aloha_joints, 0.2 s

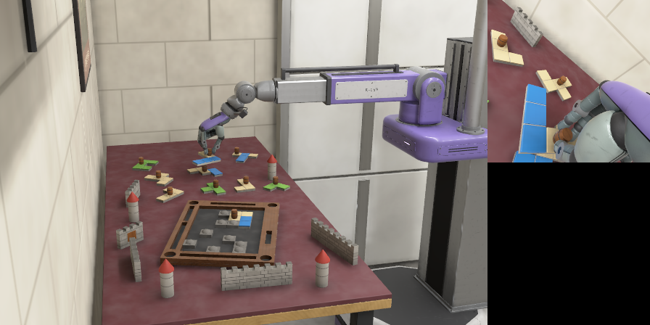R joints 5 90 150 -1 -49 0, 803 -52 91, 6 -3 -100, 99 -8 6, 8, tips 15 36 121, 23 61 122, 6 57 123, -8 28 65, -17 31 57. Torso joints 608. Base. Camera 1128 1816 672, -22 -92 -32, -97 23 -1
[0.084, 1.566, 0.150, -0.024, -0.855, -0.001, 0.09, 0.015, 0.036, 0.121, 0.023, 0.061, 0.122, 0.006, 0.057, 0.123, -0.008, 0.028, 0.065, -0.017, 0.031, 0.057, 0.608, 0.000, 0.000, 0.000]

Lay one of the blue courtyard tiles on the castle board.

[0.016, 1.573, 0.141, 0.008, -0.853, -0.050, 0.00, 0.016, 0.055, 0.113, 0.022, 0.051, 0.119, 0.005, 0.047, 0.118, -0.008, 0.028, 0.063, -0.016, 0.031, 0.058, 0.608, 0.000, 0.000, 0.000]
